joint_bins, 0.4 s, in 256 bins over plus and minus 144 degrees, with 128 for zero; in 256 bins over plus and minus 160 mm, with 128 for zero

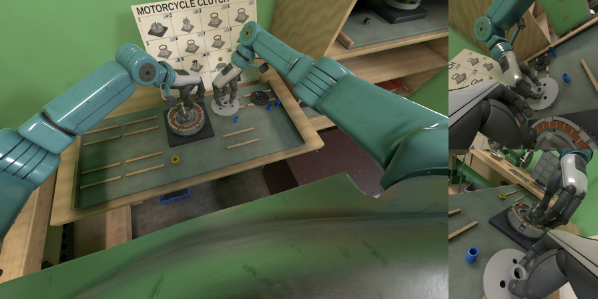R joints 67 16 -50 37 88 -86 -77, 551 -158 40, -16 0 -99, 0 100 0, 14, tips 15 27 124, 15 67 125, 6 43 71. L joints 68 14 -70 80 61 -57 1, 534 -44 98, 4 -5 -100, -52 85 -6, 16, tips 15 -31 124, 24 -63 125, 7 -62 125. Torso joints 354. Base. Camera 114 -19 530, 44 -14 -89, -29 -96 0

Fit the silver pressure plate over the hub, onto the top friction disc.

128 129 128 130 128 127 130 0 128 128 128 128 128 128 128 128 126 129 132 129 139 124 124 140 104 128 136 128 128 121 128 128 120 128 128 128 128 128
